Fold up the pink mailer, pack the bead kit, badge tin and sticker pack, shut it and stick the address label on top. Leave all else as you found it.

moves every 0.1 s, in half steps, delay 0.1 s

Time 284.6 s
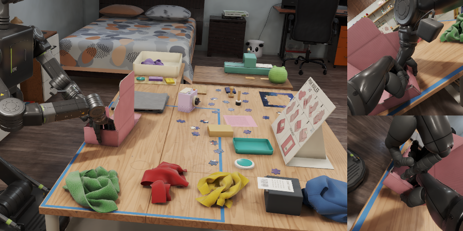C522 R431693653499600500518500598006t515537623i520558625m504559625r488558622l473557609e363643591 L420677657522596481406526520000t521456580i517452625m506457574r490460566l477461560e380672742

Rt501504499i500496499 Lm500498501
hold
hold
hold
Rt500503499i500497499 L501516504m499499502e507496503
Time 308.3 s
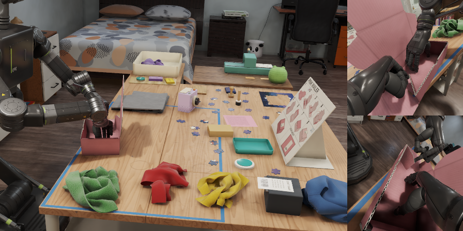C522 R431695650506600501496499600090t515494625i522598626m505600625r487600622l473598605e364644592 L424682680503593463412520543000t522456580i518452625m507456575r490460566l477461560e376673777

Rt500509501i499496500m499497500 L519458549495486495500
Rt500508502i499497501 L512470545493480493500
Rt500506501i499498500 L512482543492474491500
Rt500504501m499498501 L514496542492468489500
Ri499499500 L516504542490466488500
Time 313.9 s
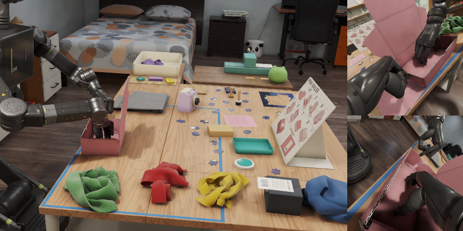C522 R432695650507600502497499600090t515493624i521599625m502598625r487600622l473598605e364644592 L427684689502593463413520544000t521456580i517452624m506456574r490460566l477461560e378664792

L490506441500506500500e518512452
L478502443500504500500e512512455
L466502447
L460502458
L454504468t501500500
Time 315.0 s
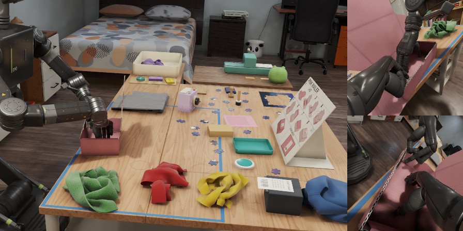C522 R431695651506600502496498600091t514493624i522599625m506599624r487600622l473598605e364644592 L417686672501593463415520548000t520454579i517452625m506456574r490460566l477461560e379671775

L522498522500490500500
L533486539500486498500
L534470543500490498500
L523458541502496498500
L511450541503502495500t499499499
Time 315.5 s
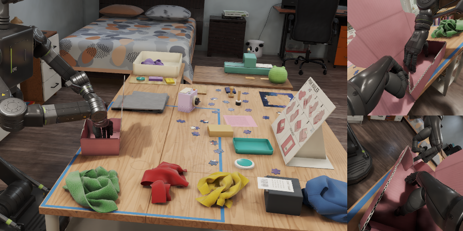C522 R431695650506600502496499600091t514493624i521599625m506599625r487600622l473598605e364644592 L422683678503593463412520542000t522457581i517452625m506456574r490460566l477461560e380669779

L497452549505508491500
L487458563506514487500e500460571
L481472575507520484500
L478484583509526482500
L479496585507530483500
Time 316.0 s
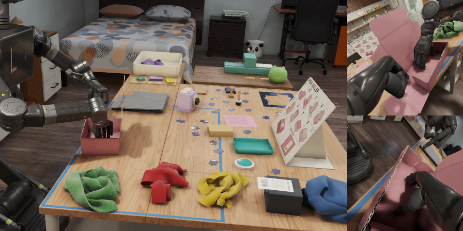C522 R431695650506600502496499600091t514493624i521599625m506599625r487600622l473598605e364644592 L421672692509594466418526551000t521456580i517452625m506456574r490460566l477461560e380660794

L482504580501532486500
L483510576498536488500
L486514571496538489500
L491516563496534491500
L493514554495530493500
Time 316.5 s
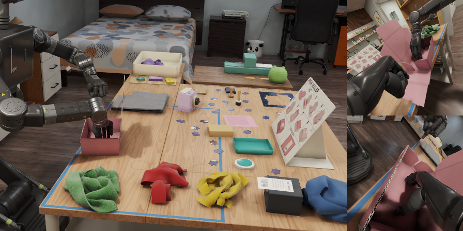C522 R431695650506600502496499600091t514493624i521599625m506599625r487600622l473598605e364644592 L416673713512593465442535573000t521456580i517452625m506456574r490460566l477461560e367641821

L494512548495526495500
L498508535497518496500
L501504516
L502500502500504500500
hold
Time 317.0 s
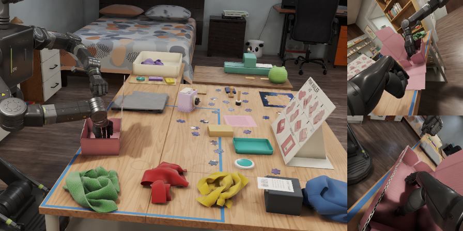C522 R431695651506600502496499600091t514493624i521599625m506599625r487600622l473598605e364644592 L414676724509591460458540581000t521456580i517452625m506456574r490460566l477461560e361627828

hold
hold
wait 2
L499500496
hold
L501500496
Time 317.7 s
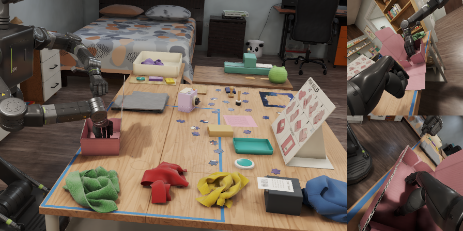C522 R431695651506600502496499600091t514493624i521599625m506599625r487600622l473598605e364644592 L414675724509591460459540582000t521456580i517452625m506456574r490460566l477461560e362628828

hold
L502500498
hold
Lt500499508i499491502m500500504r500500501
Lt498508529i499473504m500499520r500501513l501502505
Lt496532543i500460504m499478542r499493537l501499526
Lt495551534i503452499m498445545r497456553l497475546
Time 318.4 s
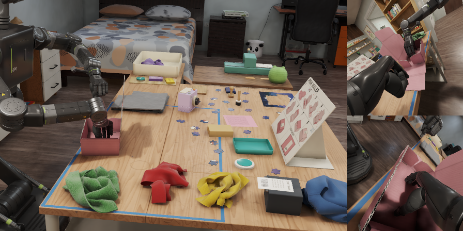C522 R431695651506600502496499600091t514493624i521599625m506599625r487600622l473598605e364644592 L414676723509591460459540582000t521456590i517446626m506457581r490461569l478462561e362628828

Lt496546516i504466497m499446530r497439542l493445541
Lt498529501i504479496m500463510r499447519l494439518
Lt499513498i502491497m500481500r499469501l497457497
Lr500486498l501485495
Lm500494499l500492496
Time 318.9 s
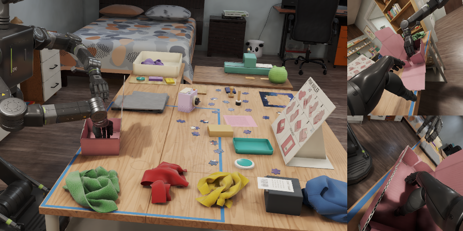C522 R431695651506600502496499600091t514493624i521599625m506599625r487600622l473598605e364644592 L414676723509591460459540582096t515510624i521397625m504399626r488400623l472403606e362628828

L502502500500502500500t500498501i500501500m500503500r500501499l501502501
L498510498495512497500t500492501i500506500m500510500r500508500l500506503
L494520499490522492500t500489501i500508500m500512500r500511500l500509504
L494524499488526488500t500486501m500511500r500511500l500510504
L494526499488528488500i501508499m500512500r500511500l500509503
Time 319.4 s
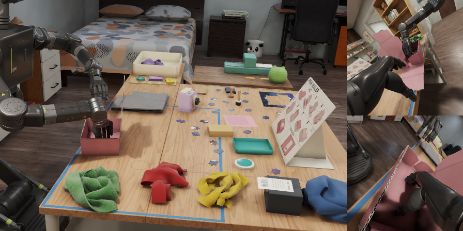C522 R431695651506600502496499600091t514493624i521599625m506599625r487600622l473598605e364644592 L413677723508589456467544583088t515507624i520405626m504403625r487401622l472404607e361629828

L494526499488526490500t500495499i501509499m500512500r500511500l501510502
L494526499490524490500t500497498i500510500m500512500r500511500l501513501
L497526496490518492500t500493499i500512500m500512500r500511500l500511500
L499526494493512495500t500489500i500512500m500510500r500512500l500507499
L499526496496506499500t500488500i500505500m500505500r500505500
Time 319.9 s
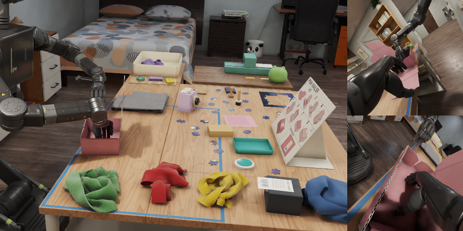C522 R431695651506600502496499600091t514493624i521599625m506599625r487600622l473598605e364644592 L411684723506584446489555583059t515494624i521419626m504420626r487418622l473422610e359640825

L501526496t500493500i500501500m500501500r500505500
L501526496498500500500t501489499i500507499m500504499
L501526496t500499500i500503500m500502500
L501524496t500498500m500501500
L503524495500500500500t499500500
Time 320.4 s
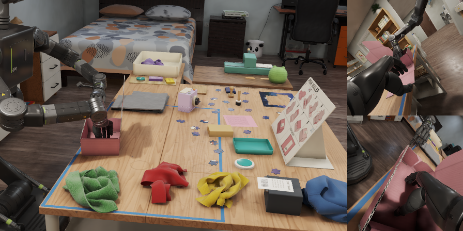C522 R431695651506600502496499600091t514493624i521599625m506599625r487600622l473598605e364644592 L411691722505582443492557582035t516479624i521429625m504428625r487427622l473424609e358646822

L503524493
L503522493t500499500
L502514498
hold
hold
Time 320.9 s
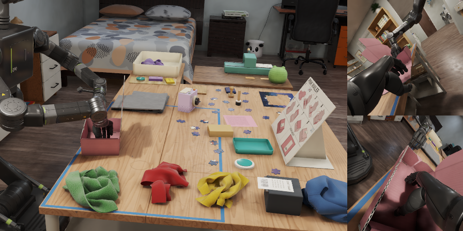C522 R431695651506600502496499600091t514493624i521599625m506599625r487600622l473598605e364644592 L411696721505582443492557581037t515479624i521428625m504427625r487427622l473424609e358650820

L503496485496500499500
L503494473489500498500
L503488471484500499500
L504480479482500499500
L503474485477500498500
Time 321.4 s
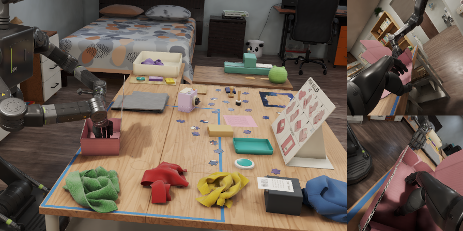C522 R431695651506600502496499600091t514493624i521599625m506599625r487600622l473598605e364644592 L412695717506578437493563577037t515479624i521428625m504427625r487427622l473424609e357654818

L504472489475500498500
L503482493482500499500t500499500
hold
hold
L502500498
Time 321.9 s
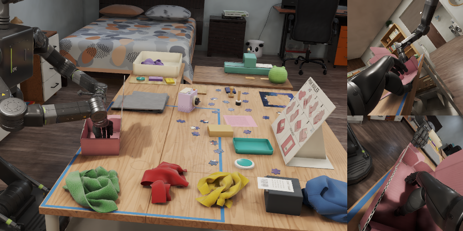C522 R431695651506600502496499600091t514493624i521599625m506599625r487600622l473598605e364644592 L412690714507567426494575566037t515480624i521428625m504427625r487427622l473424609e354659814

Lt499500500i500503500m500503500r500504500l500503500
L500498500t500501500i500505500m500505500r500506500l500506500
L501496504502500500500i500505500m500505500
L501496506504500501500i500505500m500505500r500506500l500505500
L501496506504500501500i500505500m500505500r500506500l500505500
L501496504504500501500i500505500m500505500r500506500l500505500
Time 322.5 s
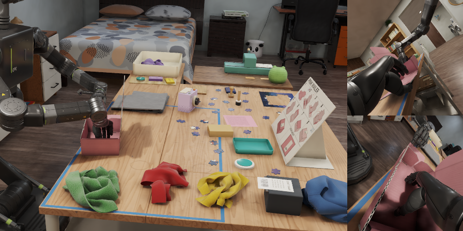C522 R431695651506600502496499600091t514493624i521599625m506599625r487600622l473598605e364644592 L412689715507568427493573568032t515481624i521434626m504433625r487434622l473431609e354658815

L501494504i500506500m500505500r500506500l500504500e504486509
L501496504502500500500i500506500m500505500r500506500l500504500
L502498502t500499500i500506500m500505500r500506500l500504500
Li500506500m500505500r500506499l500504500
Li500506500m500505500r500506499l500504500
